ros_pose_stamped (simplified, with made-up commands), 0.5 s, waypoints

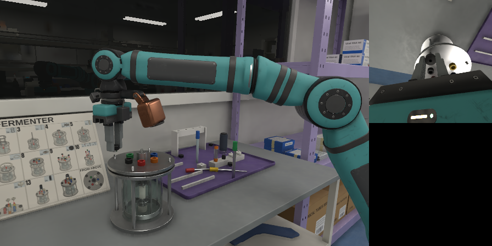R 684 565 1012, 0 0 -100, 46 -89 0, 24. Base. Camera 18 842 1212, 77 -61 -19, -62 -78 2
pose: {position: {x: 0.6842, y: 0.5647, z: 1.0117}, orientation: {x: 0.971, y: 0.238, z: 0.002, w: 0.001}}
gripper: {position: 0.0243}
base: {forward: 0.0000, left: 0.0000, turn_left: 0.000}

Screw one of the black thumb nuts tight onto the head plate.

pose: {position: {x: 0.6838, y: 0.5654, z: 0.9987}, orientation: {x: 0.971, y: 0.238, z: 0.002, w: 0.002}}
gripper: {position: 0.0000}
base: {forward: 0.0000, left: -0.0001, turn_left: 0.000}
